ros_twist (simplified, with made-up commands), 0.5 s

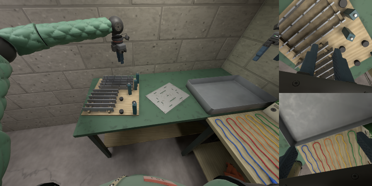R 626 -715 347, 0 0 -100, 0 -100 0, 110. L 793 107 266, 0 0 -100, -80 -60 0, 28. Base. Head -2 43. Camera 144 -7 573, 72 -2 -69, -3 -100 0

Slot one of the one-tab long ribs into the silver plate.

right_twist: {linear: {x: 0.000, y: 0.000, z: 0.000}, angular: {x: 0.00, y: 0.00, z: 0.00}}
right_gripper: {position: 0.110}
left_twist: {linear: {x: -0.033, y: 0.060, z: -0.101}, angular: {x: 0.00, y: 0.00, z: -0.72}}
left_gripper: {position: 0.028}
cmd_vel: {linear: {x: 0.000, y: 0.000}, angular: {z: 0.000}}
head: {pan: 0.00, tilt: 0.00}
